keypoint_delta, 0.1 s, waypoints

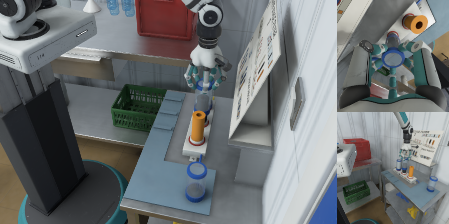R 119 597 849, 0 100 0, -93 0 37, 52, tips 0 -34 146, 33 -11 146, 21 28 147, -20 28 146, -32 -10 146. Base. Camera 807, 0 65 76, 100 1 0

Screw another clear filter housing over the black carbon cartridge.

R500518500488500505514500495t500510496i487505495m491486494r509488494l513504495 B500500500
